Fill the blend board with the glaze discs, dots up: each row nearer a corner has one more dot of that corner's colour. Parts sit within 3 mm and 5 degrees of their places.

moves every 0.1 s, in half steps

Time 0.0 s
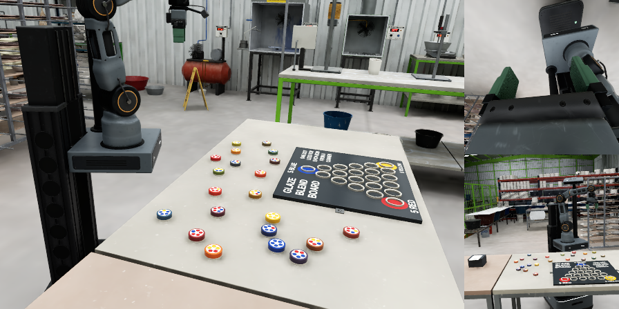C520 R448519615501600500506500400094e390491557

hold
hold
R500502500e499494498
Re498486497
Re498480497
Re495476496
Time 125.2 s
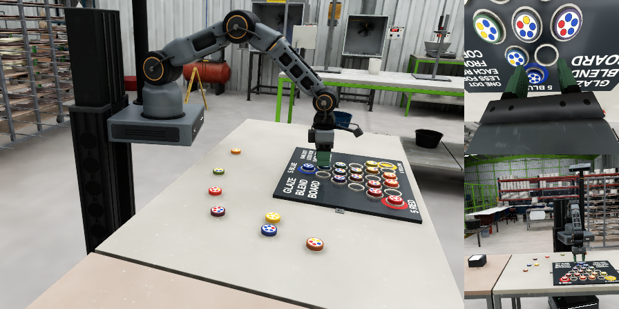C520 R572601515509600498485500401052e506503539

R386500502499472488500
R385502500499470488500
R385502500499470488500
R387500503501470487500
R387500503501472487500
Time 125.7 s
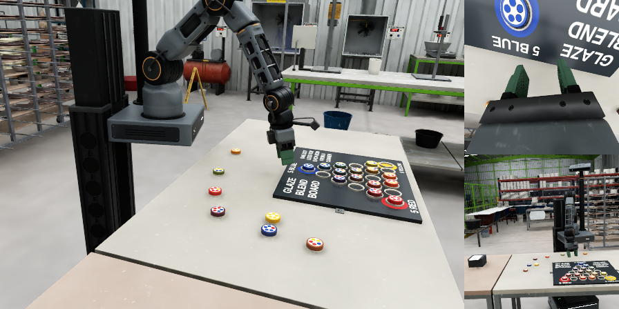C520 R543601515522598502512500401052e491484537

R392500500502472489500
R397500501503472491500
R398500503503472491500
R393500506504470488500
R391502505506470487500
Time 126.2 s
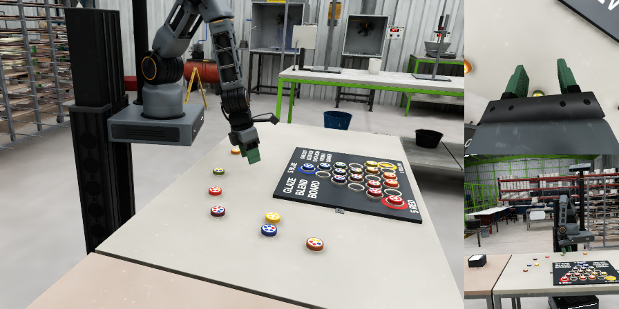C520 R515601516530595512536500407052e477476532

R391506503506470487500
R404510504505472489500
R426516504504478492500
R449518503504486495500
R474516501502492499500
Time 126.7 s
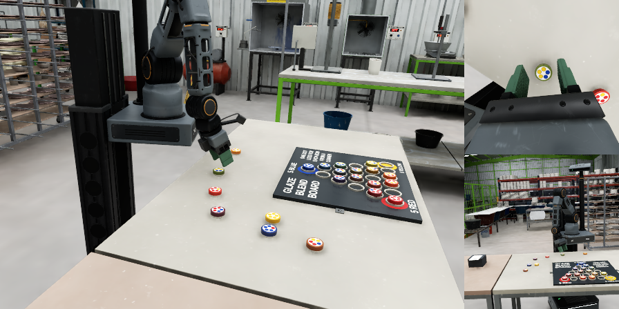C520 R495604516535591521552500415052e467476523

R490512499500496500500
R498508501
hold
hold
hold
R502514499
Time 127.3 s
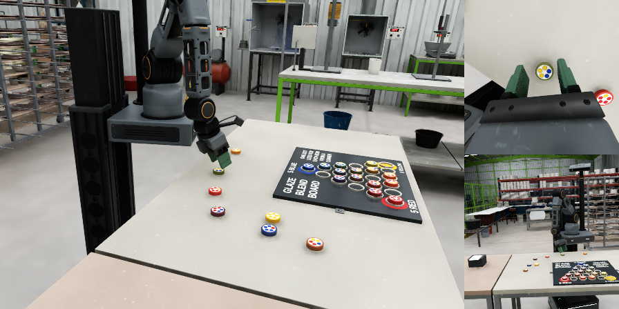C520 R495606516535591521553500415052e467478521

R503530498500500500491
R504532499
R502522499
R500510500
hold
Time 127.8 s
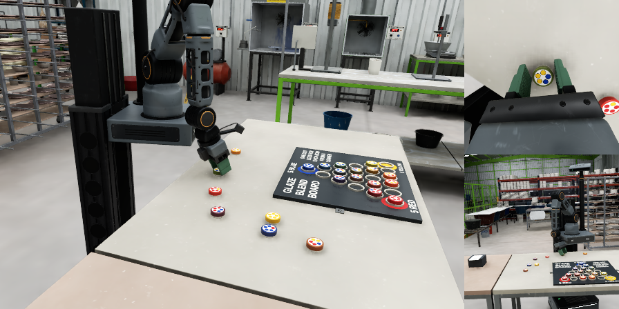C520 R495611516535591522553500415043e471483516

hold
R498500501500500500483
hold
R500500500
hold
hold
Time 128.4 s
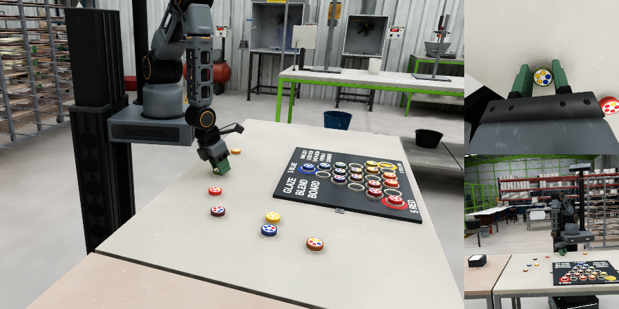C520 R495612516535591521553500415036e471483516

hold
R503484501
R510468501500502500500
R530458502500506500500
R552458502500510500500
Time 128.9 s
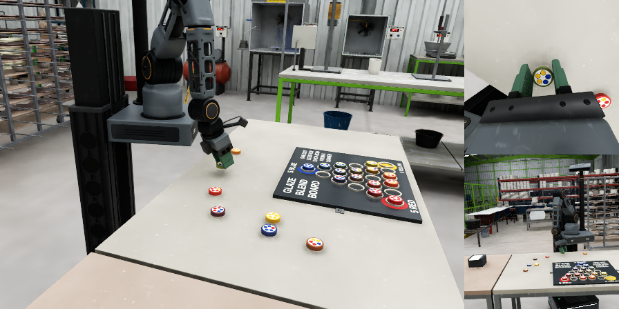C520 R499605516535591520551500414036e469478521

R579462503500516500500
R600468503500522500500
R611480505500524500500
R613490504499524498500
R613498504499524498500
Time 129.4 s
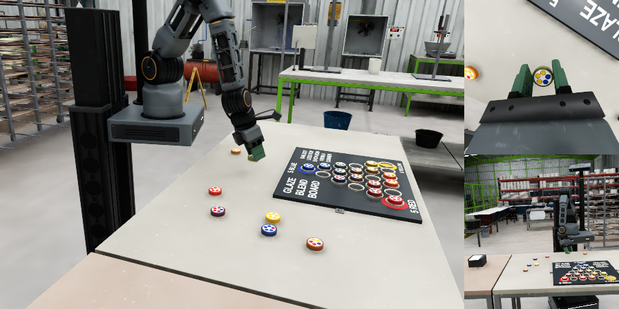C520 R526599517538591513533500406036e478477532

R613500504500524500500
R614500506502524499500
R614500506501526497500
R614500506499526498500
R614500508500524500500
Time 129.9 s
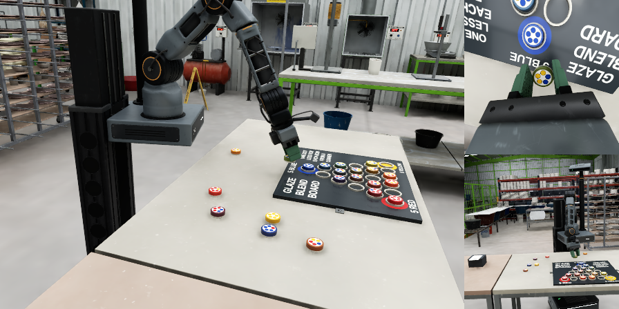C520 R556599519540591505512500401036e490484537

R614500508500524500500
R613500511499524498500
R613500514501524497500
R613500518502526499500
R610500521500526500500
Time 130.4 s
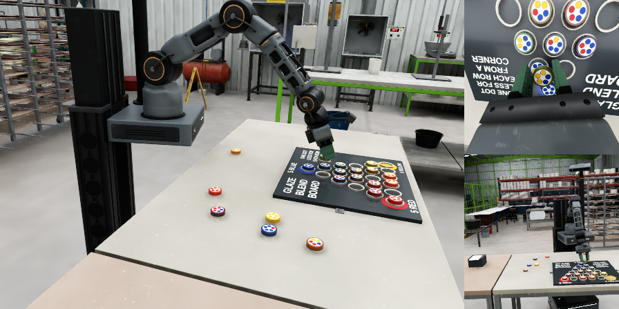C520 R585599523540591496490500401036e503496543

R609502523500524500500
R604504527500524500500
R598508528500522500500
R578512523499518498500
R554514517500512500500
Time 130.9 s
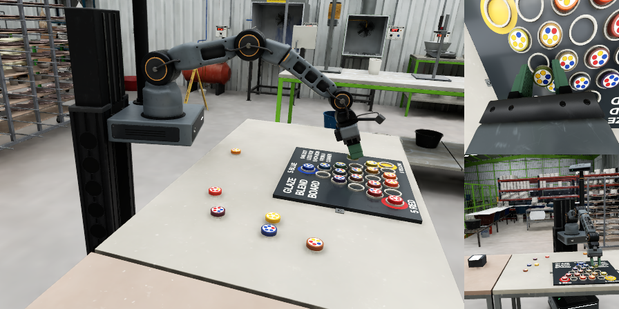C520 R609601530539591488471500404036e514516549

R530514509500508500500
R512510504
R503506501
hold
hold
R499500498
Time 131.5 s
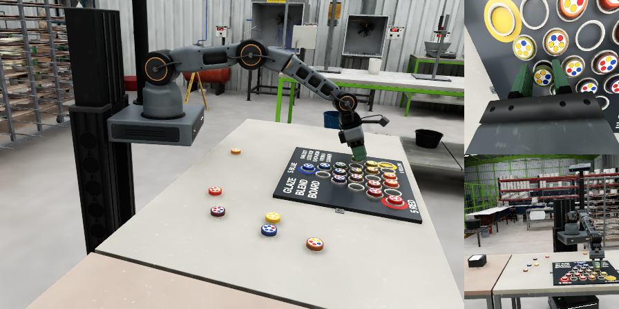C520 R612602531539591487469500405036e516524550

hold
hold
R499510498
R499520498
R500524500
R500520500
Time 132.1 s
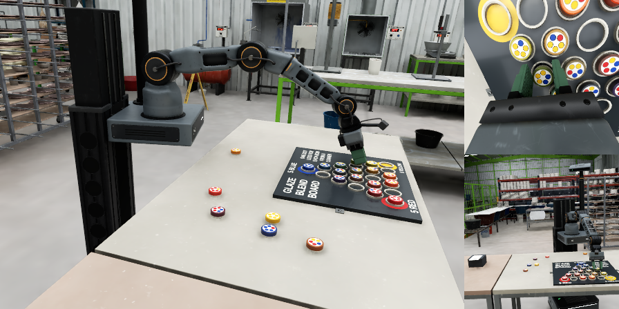C520 R612606531539591487469500405036e516526550

R500514500
R500512500500500500510
R500506500500500500507
hold
hold
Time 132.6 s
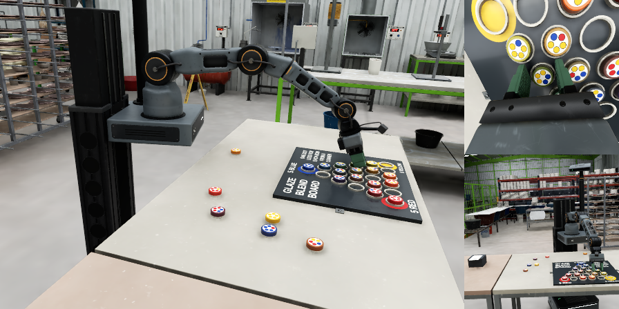C520 R612608531539591487469500405046e517528550

hold
hold
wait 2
R498484501500500500509
R492470503
R472464509501500502500
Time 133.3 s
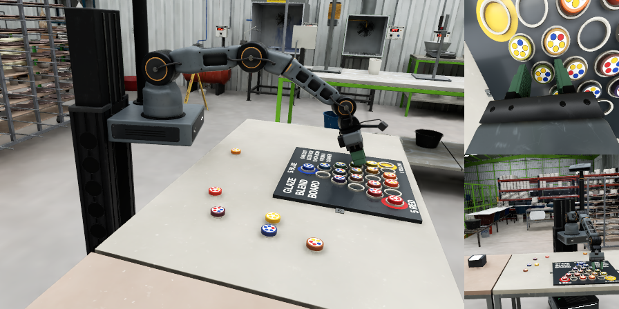C520 R611605531539591487469500405043e516524550

R448472515503500505500
R420482524504500509500
R400494530503500512500
R388500534504500514500
R386500535504500514500
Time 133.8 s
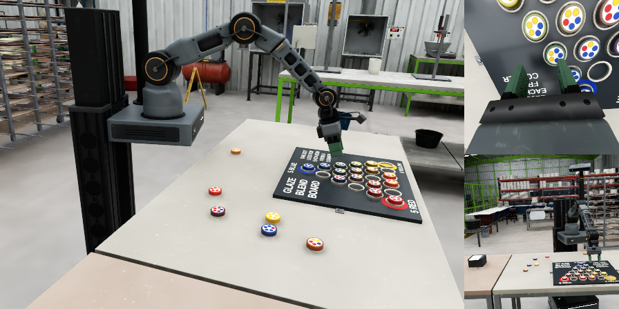C520 R590601538532594490469500405052e509502552

R386500535504500514500
R386502535504500514500
R388502534504500514500
R388502534503500512500
R386500535504502514500
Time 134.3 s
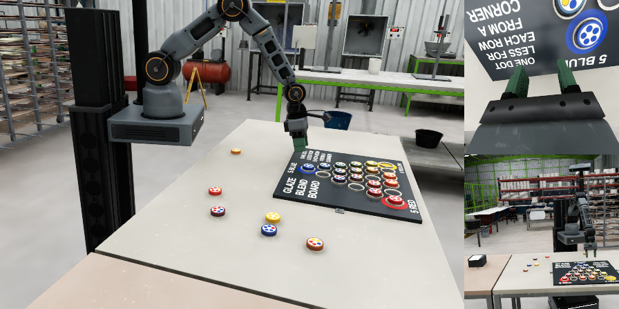C520 R561601546521597493469500405052e498487556

R386500535504502514500
R389500535504500514500
R386502535504500514500
R388500534504500514500
R388502534504500514500
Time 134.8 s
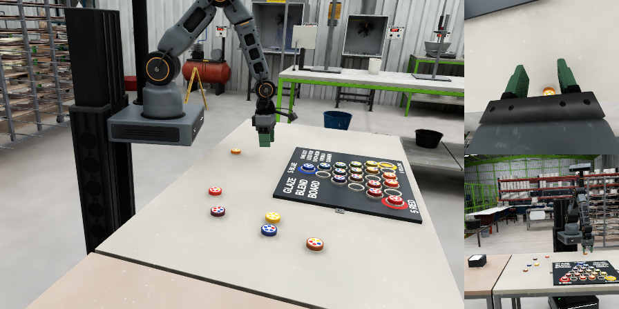C520 R532602555510599497469500405052e488477559

R392506533503500512500
R398512532503500512500
R418518525504500509500
R442522517503500508500
R468522509
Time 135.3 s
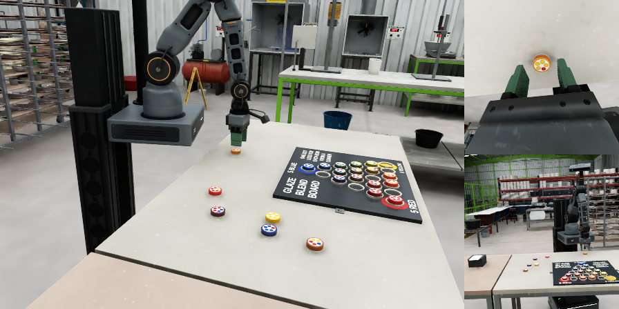C520 R508605563501600500469500405052e485474563

R486518504
R497510502
hold
hold
R501514502
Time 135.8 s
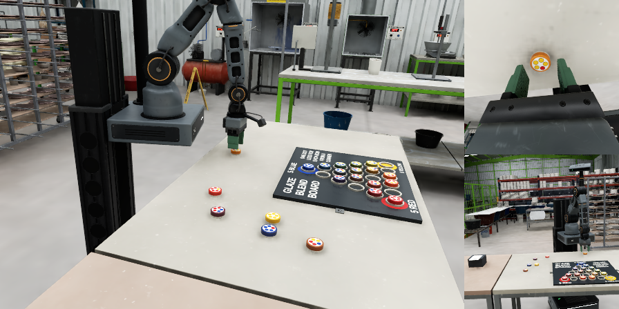C520 R506608563500600500469500405052e487475563

R502528503500500500491
R504530502
R501522502
hold
hold
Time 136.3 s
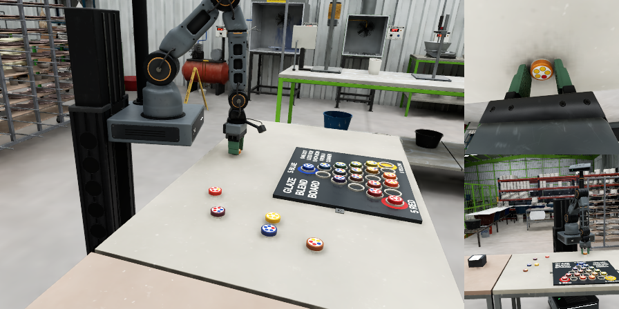C520 R507613564500600500469500405043e493480564

hold
R499500498500500500483
hold
hold
hold
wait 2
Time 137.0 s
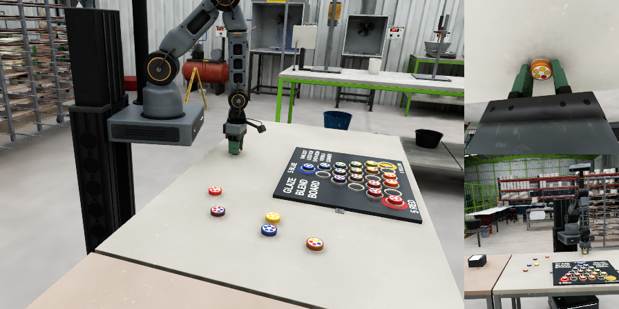C520 R507613564500600500469500405036e492480564

R503484501
R506464498
R514448496
R520448494
R517466496
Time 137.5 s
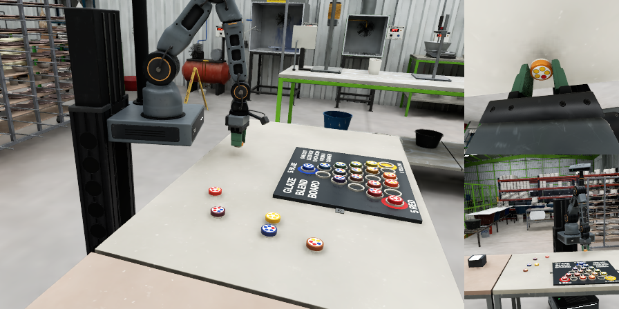C520 R509604563501600500469500405036e484474563

R508486497
R502498499
hold
hold
hold
B503500499
